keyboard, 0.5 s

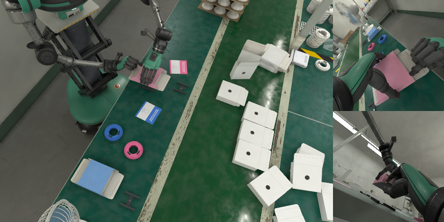R -78 977 842, 91 17 -37, 16 -99 -6, 6, tips 15 31 124, 15 62 125, 6 44 75, -10 40 66, -22 39 60. L -32 954 781, -2 100 -4, 48 4 87, 96, tips 15 16 121, 21 -114 120, 4 -111 122, -13 -108 121, -28 -105 102. Base. Camera 1039, 5 86 50, 100 -6 0

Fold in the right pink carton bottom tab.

R> d3 r1 s2
